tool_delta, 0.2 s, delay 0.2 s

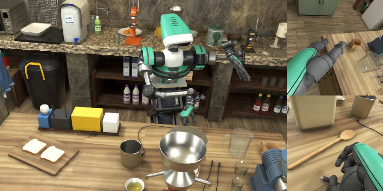R 335 1150 1450, 30 88 -37, -78 0 -63, 10, tips 17 29 106, 17 65 108, 7 44 74, -10 40 66, -21 39 59. L 609 875 1655, -40 59 -71, -91 -34 24, 48, tips 69 -87 87, 34 -144 97, 5 -157 98, -23 -148 94, -49 -123 83. Base. Camera 1209, 2 54 84, 100 -3 0

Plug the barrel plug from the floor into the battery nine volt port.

R493500514499496502500 L500501500500500500500i500498497l500499499 B500500500
